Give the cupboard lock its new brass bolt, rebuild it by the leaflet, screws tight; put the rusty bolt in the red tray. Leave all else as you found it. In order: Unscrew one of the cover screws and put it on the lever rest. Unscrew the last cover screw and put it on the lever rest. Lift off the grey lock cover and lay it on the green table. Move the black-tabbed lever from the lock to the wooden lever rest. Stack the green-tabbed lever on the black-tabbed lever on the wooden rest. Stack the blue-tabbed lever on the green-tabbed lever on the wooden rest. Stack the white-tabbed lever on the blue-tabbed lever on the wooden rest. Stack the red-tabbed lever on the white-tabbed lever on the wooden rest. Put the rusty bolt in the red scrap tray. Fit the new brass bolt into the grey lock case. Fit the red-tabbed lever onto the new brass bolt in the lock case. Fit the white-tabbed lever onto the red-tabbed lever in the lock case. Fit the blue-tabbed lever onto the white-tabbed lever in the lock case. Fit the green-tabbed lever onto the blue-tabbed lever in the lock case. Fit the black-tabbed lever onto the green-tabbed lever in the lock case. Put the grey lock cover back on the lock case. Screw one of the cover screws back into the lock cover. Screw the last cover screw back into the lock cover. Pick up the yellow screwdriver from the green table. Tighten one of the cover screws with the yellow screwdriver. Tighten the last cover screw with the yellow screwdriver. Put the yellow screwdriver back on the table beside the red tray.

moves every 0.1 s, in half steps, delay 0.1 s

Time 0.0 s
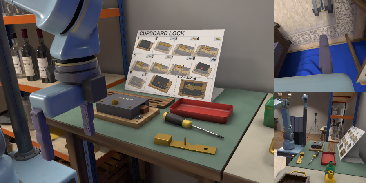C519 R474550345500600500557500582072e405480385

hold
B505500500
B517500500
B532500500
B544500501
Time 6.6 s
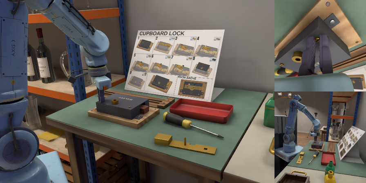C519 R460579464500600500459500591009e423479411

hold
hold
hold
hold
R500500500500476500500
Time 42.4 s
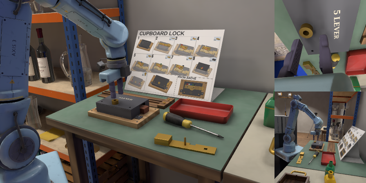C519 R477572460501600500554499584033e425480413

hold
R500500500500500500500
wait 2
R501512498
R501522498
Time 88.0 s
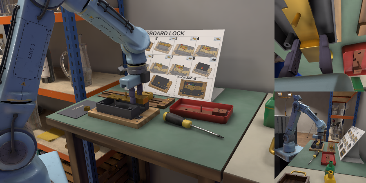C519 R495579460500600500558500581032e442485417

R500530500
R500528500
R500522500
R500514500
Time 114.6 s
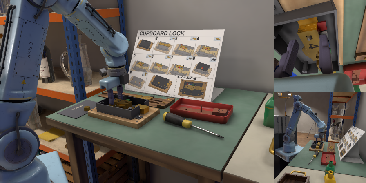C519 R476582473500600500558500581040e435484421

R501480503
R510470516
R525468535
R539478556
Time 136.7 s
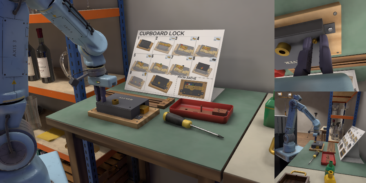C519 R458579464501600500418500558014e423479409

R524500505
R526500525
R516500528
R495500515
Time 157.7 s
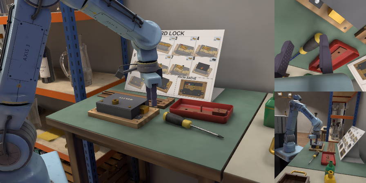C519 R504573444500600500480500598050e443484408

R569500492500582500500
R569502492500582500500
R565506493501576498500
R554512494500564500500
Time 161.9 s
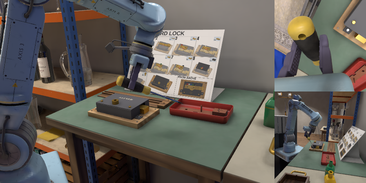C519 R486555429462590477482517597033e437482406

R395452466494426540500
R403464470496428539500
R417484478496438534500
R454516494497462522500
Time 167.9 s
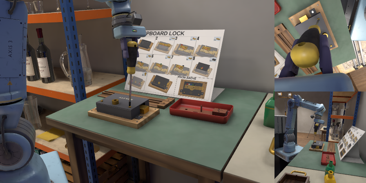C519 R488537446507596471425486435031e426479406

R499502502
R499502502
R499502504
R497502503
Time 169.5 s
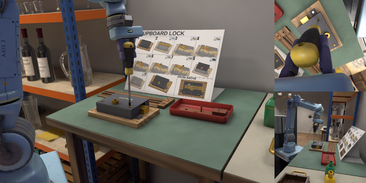C519 R486538445510596474418493443031e421478405

R489508495506528494500
R496508501503534499500
R501508504499538502500
R499508504499538502500
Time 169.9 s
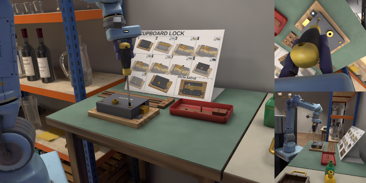C519 R483538444510596475407501464031e417478403

R501508504499538502500
R501508504500538500500
R501508504502538501500
R501508504502540501500
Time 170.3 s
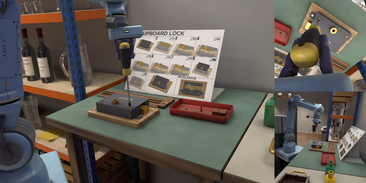C519 R483538445504596473401501487031e421478405

R503508505499540502500
R503508505502540501500
R503508503502538501500
R503508505502538501500
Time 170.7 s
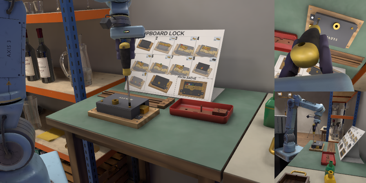C519 R483538446495596474402500519031e425479406

R503508505500540500500
R503508503502540501500
R503508503502542501500
R505508504500540500500
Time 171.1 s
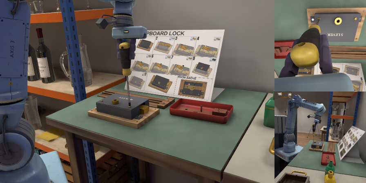C519 R483538447488596476410500544031e428480407

R505508504500540500500
R505508504502540501500
R505508504502542501500
R505508504500542500500
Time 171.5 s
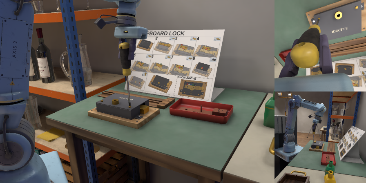C519 R484538448483596480424500564031e430480408

R506508502500542500500
R506508502502542501500
R506508502502542501500
R506508502501540498500
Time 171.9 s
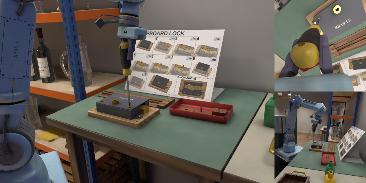C519 R485538448477596486447500585031e432480408

R504508501501528498500
hold
hold
R501508498500500500500
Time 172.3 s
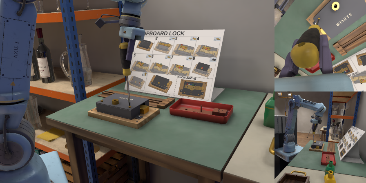C519 R485538449476596489459500591031e432481408

R501506498500494500500
R499504497500488500500
R499502497500484500500
R498496499
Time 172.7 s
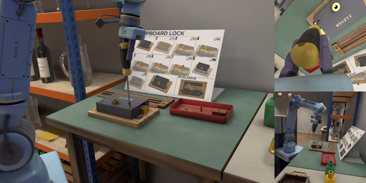C519 R485538449476596488453500588031e432481408

R500490500500496500500
R500482500
R500478500500496500500
R489482507499480502500
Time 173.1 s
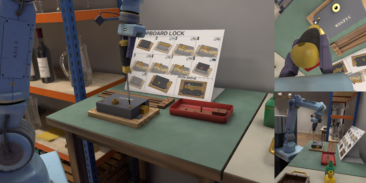C519 R485535448477596487450500587031e431480408

R474488515501462504500
R464490522503446505500
R458490527504434508500
R455494530504428508500
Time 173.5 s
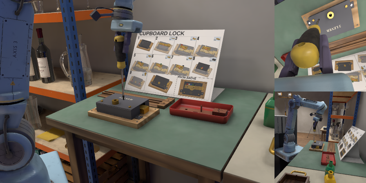C519 R479533452479596481425497567031e430480408

R455498530504428508500
R457500531504430508500
R461504532502430507500
R461512530502434507500
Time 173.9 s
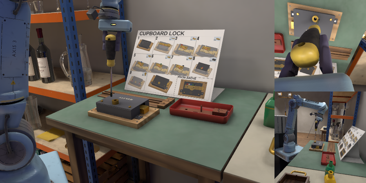C519 R470532459486595474402490518031e426480409

R464516529502440507500
R475514521503456505500
R485510514503472503500
R494504506502488501500
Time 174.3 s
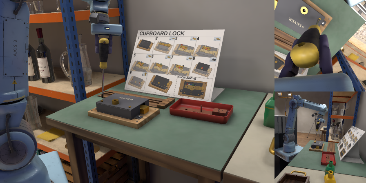C519 R463535464493595471403486478031e424479410

hold
R500500500500500500500
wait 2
R499506496
R498512493
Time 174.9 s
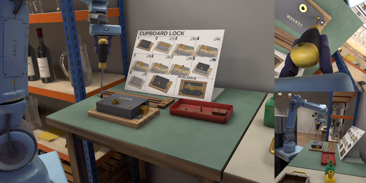C519 R462536464494596471404486475031e424479410

R497510495
hold
hold
R502498501
hold
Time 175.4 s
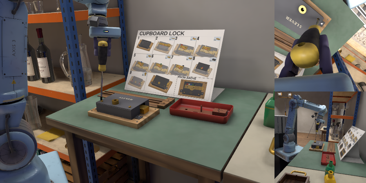C519 R462537464494596471404486475031e423479410

R502498501
hold
R500500500
R499502502
hold
R499502502
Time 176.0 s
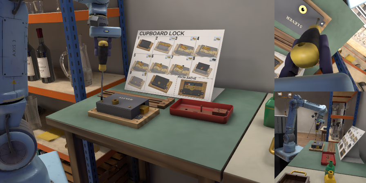C519 R462537464494596471404486475031e424479410

R499500502
R499500504
hold
R499500502503502499500
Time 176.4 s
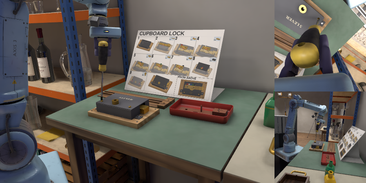C519 R462538464494595471404486475031e424479410

R497502501503506499500
R497502501503510497500
R497500501
hold
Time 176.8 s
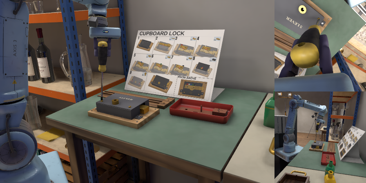C519 R462538464494595471403487478031e424479410

hold
hold
R490500499504508493500
R480502496506516487500
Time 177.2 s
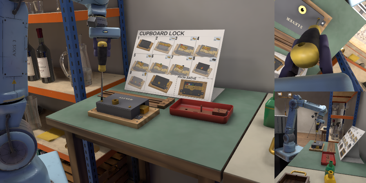C519 R462538464494595471403488480031e423479410

R476504497505520483500
R479506500502524486500
R489506503500530492500
R499506504501534498500
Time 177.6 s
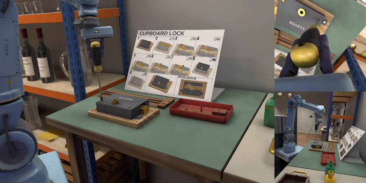C519 R457538464501596474400500497031e417478407

R503506505502536501500
R503506505502538501500
R503506505500538500500
R503506505500538500500
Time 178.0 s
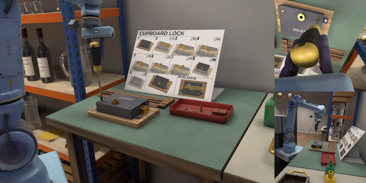C519 R457538465494596474403501524031e419478408

R503506503502538501500
R505506504502538501500
R505506504500538500500
R505506504500538500500
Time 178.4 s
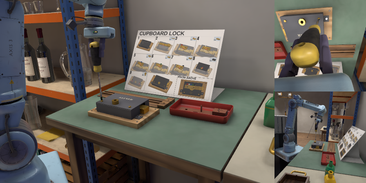C519 R457538465488597477411500546031e421479409

R505506504500540500500
R505506504500540500500
R506506502500540500500
R506506502500540500500
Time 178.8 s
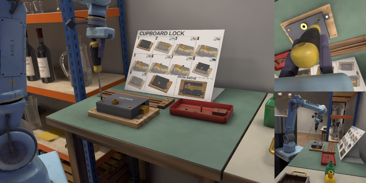C519 R458538466482596481429500571031e423479409

R506506502500540500500
R506506502500542500500
R506506500500542500500
R506506500500542500500
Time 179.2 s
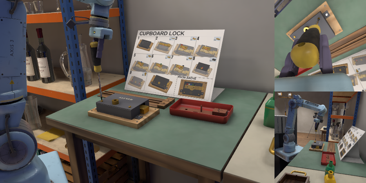C519 R459538467478596486448500586031e423479409

R506506500500540500500
R506506500500540500500
R506506500500542500500
R506506500500542500500
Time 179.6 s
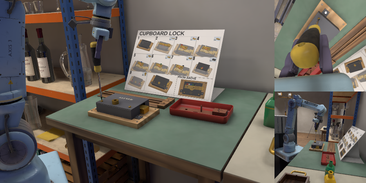C519 R460538467474596494477500597031e422479408

R504506499500532500500
R504506499498524499500
R503506499498518499500
R503506499500518500500
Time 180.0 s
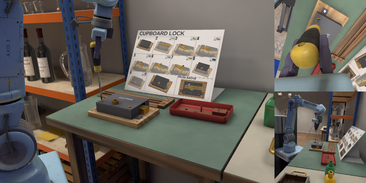C519 R460538467474596498494500600031e422479407

R503506499500518500500
R503506499498518499500
R503506499
hold
